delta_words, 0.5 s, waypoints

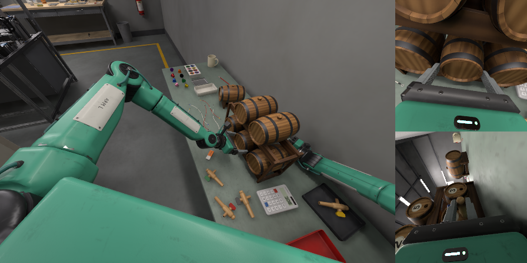R 429 615 482, -64 0 77, 0 100 0, 22. L 209 585 418, 83 48 28, 32 1 -95, 104. Base. Camera 681, 0 77 64, 100 0 0

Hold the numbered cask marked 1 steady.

R left 13 near 3 ccw 1 close 22 L right 5 down 1 away 2 tipaway 0 close 11 B500500500
